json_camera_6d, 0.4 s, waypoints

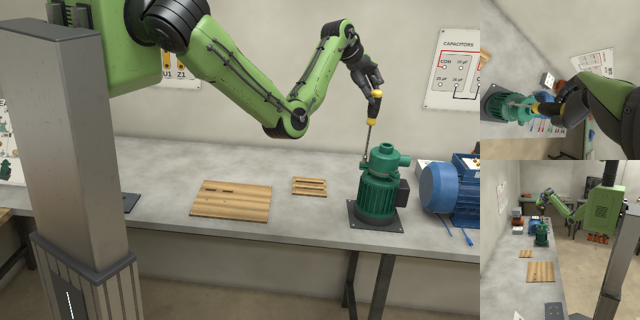R 376 -174 1187, 43 90 6, 49 -30 82, 27, tips 15 25 125, 24 67 126, 7 67 125, -10 40 66. Base. Camera 767, 2 -89 -46
{"arm": {"position": [0.376, -0.174, 1.187], "rotation": [-0.753, 0.323, 0.573, 0.494, -0.298, 0.817], "gripper": 0.027, "thumb": [0.015, 0.025, 0.125], "index": [0.024, 0.067, 0.126], "middle": [0.007, 0.067, 0.125], "ring": [-0.010, 0.040, 0.066]}, "base": [0.000, 0.000, 0.000]}

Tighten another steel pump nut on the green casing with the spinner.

{"arm": {"position": [0.378, -0.173, 1.186], "rotation": [-0.534, -0.149, 0.832, 0.845, -0.131, 0.519], "gripper": 0.009, "thumb": [0.016, 0.044, 0.119], "index": [0.023, 0.057, 0.123], "middle": [0.006, 0.060, 0.122], "ring": [-0.010, 0.040, 0.063]}, "base": [0.000, 0.000, 0.000]}
